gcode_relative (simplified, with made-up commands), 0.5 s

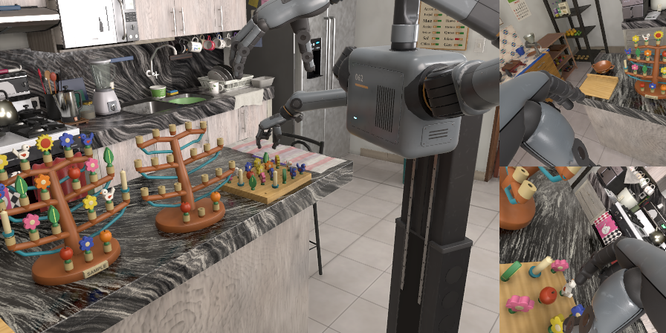R 154 -649 186, 9 -17 -98, 92 -36 14, 26, tips 17 17 124, 26 75 125, 6 43 75, -13 40 66. L 530 278 641, -2 -34 -94, -96 26 -7, 96, tips 17 13 122, 29 -106 123, 6 -107 125, -18 -107 121. Base. Camera 836 969 743, -33 -88 -35, -93 36 -3

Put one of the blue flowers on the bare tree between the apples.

T1 G91 G1 X-19.6 Y-8.6 Z-70.2 A-0.2 B0.9 C1.4 S26.1
